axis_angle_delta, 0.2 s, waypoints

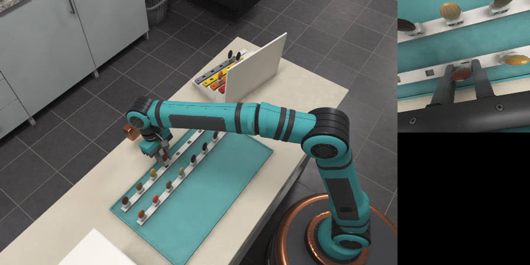R 678 404 58, -33 -5 -94, -13 99 0, 25. Base. Camera 150 753 1096, 42 -41 -81, -70 -72 0

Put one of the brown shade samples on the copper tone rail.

position: 0.4 -1.8 2.1; gripper: 1.7
base: 0.0 0.0 0.0
